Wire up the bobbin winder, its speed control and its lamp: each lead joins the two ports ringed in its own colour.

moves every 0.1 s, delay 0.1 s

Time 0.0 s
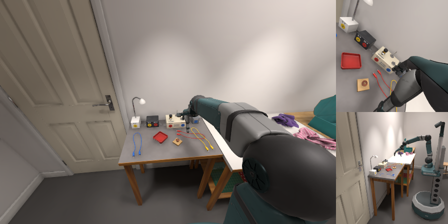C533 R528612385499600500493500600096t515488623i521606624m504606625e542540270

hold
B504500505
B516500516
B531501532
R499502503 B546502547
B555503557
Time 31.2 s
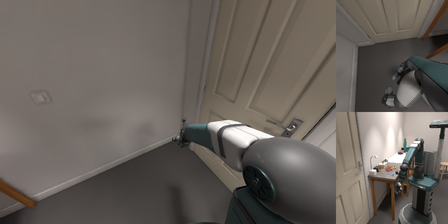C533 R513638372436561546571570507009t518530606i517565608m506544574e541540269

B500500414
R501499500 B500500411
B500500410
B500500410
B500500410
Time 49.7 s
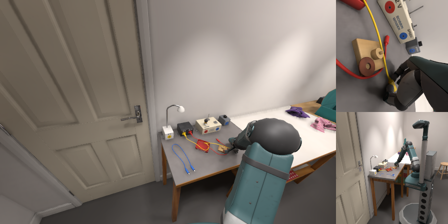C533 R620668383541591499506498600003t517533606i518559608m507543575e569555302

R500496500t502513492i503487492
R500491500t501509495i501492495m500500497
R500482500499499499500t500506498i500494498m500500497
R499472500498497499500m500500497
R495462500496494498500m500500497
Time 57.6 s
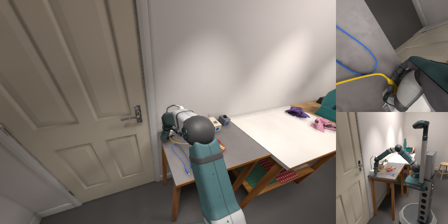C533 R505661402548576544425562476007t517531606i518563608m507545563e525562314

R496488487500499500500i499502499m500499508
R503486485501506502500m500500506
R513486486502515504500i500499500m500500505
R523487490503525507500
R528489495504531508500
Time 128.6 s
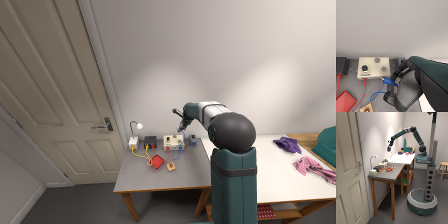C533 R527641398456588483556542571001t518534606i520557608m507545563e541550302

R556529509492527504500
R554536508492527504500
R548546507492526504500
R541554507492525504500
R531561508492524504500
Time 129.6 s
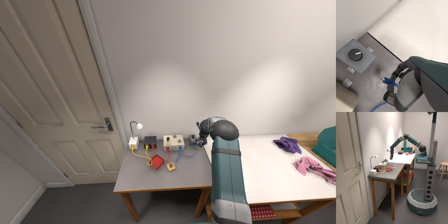C533 R559692408440580502580560497001t518534606i520557608m507545563e555582332

R500533513
R499524511
R499513507
hold
hold
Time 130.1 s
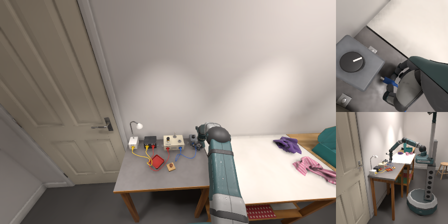C533 R558703413440580503580560494001t519534606i520557608m507545563e555592337

R500500500
hold
R500500501500501500500
R498501502498507500500
R496503505496512500500
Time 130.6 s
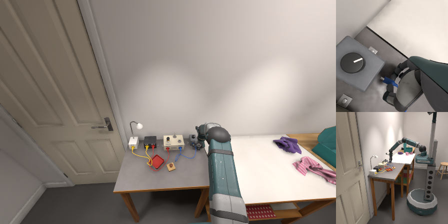C533 R558703413440580505579560491001t519534606i520557608m507545563e555593338

R497503506497510500500
R499502505
hold
R500500501
hold
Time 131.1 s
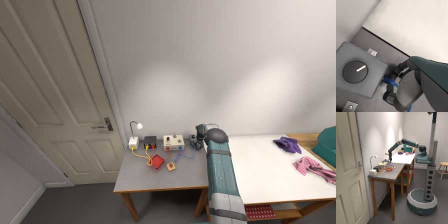C533 R557704415440580508578560482001t519534606i520557608m507545563e554596339

hold
R500499500502500500500
R500498500504500499500
R500498501504500499500
R500499503
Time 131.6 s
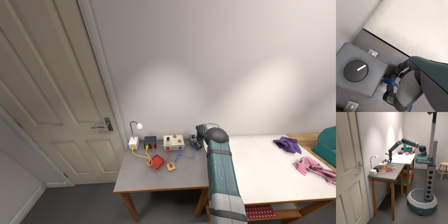C533 R557704416441580511578560485001t519534606i520557608m507545563e554594338

R500500505
R500500505
hold
R500500502
hold
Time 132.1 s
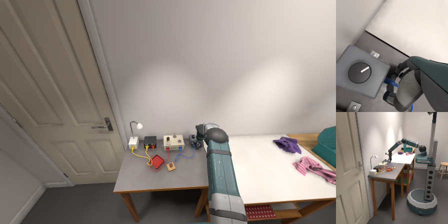C533 R557704417441580512578560485001t518534606i520557607m507545563e554595339

hold
R500499503
R500499504
R499499504
R499500503
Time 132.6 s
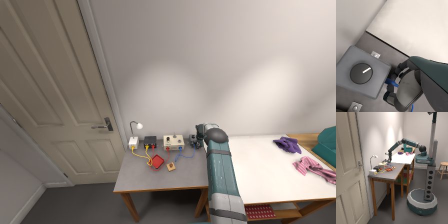C533 R557703418441580512578560485001t518534606i520557607m507545563e554596339

R500499503
hold
hold
hold
R500500501t501504499i500496498
R500500500500500500500t501500500i500499500
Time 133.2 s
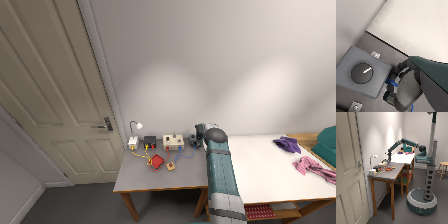C533 R557703418441580512578560485001t518534606i520557607m507545563e554596339

Rt500498500i500502500
Rt500496500i500504500
Rt500494501i500506499m500499503
R500500500501500500500t500495501i499507500m500499506
R501500499507499499500t500499500i498504500
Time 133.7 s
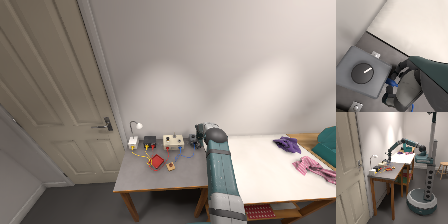C533 R557703418441580512578560485010t518529607i520563607m507544565e554595339

R501500498513497498500m500500506
R502499497516496497500m500500506
R502500497515496497500
R501500498510498498500
hold
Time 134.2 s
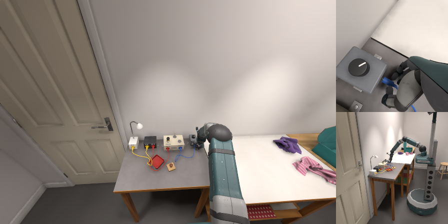C533 R558703417443578527581558503010t518529606i518565608m507543573e554586335

hold
hold
Rt500504500i500495500m500500501
hold
Rt500504500i500495500
Ri501495500
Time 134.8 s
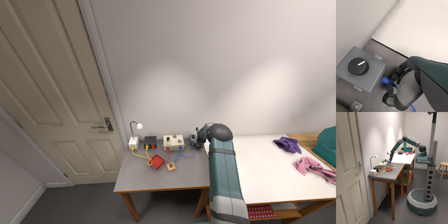C533 R558703417443578528581558503004t518533606i518560608m507543574e554586335

Rt500502500i501495500
Rt500497500i500498500
Rt501506496i501493496m500500498
Rt502515491i503486490m500500497
Rt503522486i505481486m500500497
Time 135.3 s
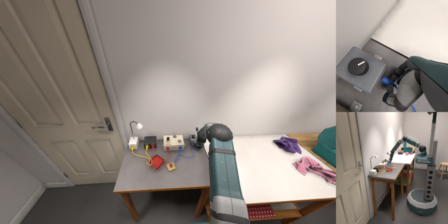C533 R558703417443578528581558503001t518534605i519557607m507543573e554586335

Rt502520488i504482487m500500497
Rt502521487i504480487m500500497
Rm500500497
Rm500500497
R500500501i504480486m500500497
